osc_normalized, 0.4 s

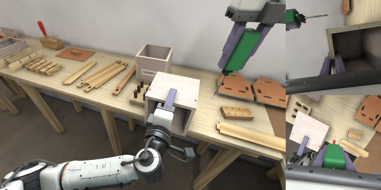R 510 -260 289, 2 3 -100, -4 -100 -3, 42. L 514 -106 163, 94 -35 0, 0 0 -100, 12. Base. Head 0 43. Camera 152 0 497, 73 0 -68, 0 -100 0

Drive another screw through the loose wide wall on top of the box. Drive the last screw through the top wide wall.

[-0.167, 0.398, 0.263, -0.037, 0.015, 0.049, 0.51, 0.000, 0.000, 0.000, 0.000, 0.000, 0.000, 1.00, 0.000, 0.000, 0.000, 0.000, 0.000]
